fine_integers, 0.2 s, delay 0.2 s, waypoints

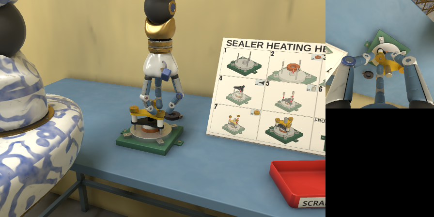R 354 -190 114, 0 0 -100, -2 100 0, 30, tips 0 -23 147, 20 12 147, -19 12 147. Base. Camera -280 -458 404, 85 35 -39, 38 -92 0
35386,-18966,11390,243,-31388,57,2970,0,-2311,14677,1951,1170,14679,-1931,1190,14654,0,0,0

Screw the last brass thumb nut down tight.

35407,-18931,10180,158,-31401,82,2054,0,-1741,14673,1462,815,14677,-1540,836,14652,-28,-31,-1
